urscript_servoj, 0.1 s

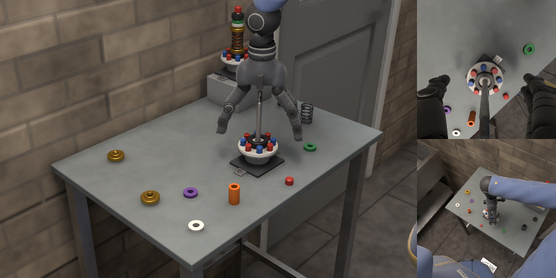R joints 119 17 -112 122 -65 18 -19, 572 38 92, -1 -1 -100, -84 -54 2, 152, tips 0 -90 177, 15 89 179, -15 88 179. Torso joints 592. Camera -57 929 686, 57 -65 -50, -75 -66 -1
servoj([2.0839, 0.3004, -1.9488, 2.1300, -1.1343, 0.3187, -0.3372])
rq_move(0)
set_thumb([0.000, -0.090, 0.177])
set_index([0.015, 0.089, 0.179])
set_middle([-0.015, 0.088, 0.179])
set_torso([0.592])

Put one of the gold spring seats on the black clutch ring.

servoj([2.1092, 0.3049, -1.9277, 2.1244, -1.1489, 0.3559, -0.3406])
rq_move(29)
set_thumb([0.000, -0.079, 0.177])
set_index([0.015, 0.078, 0.179])
set_middle([-0.015, 0.077, 0.179])
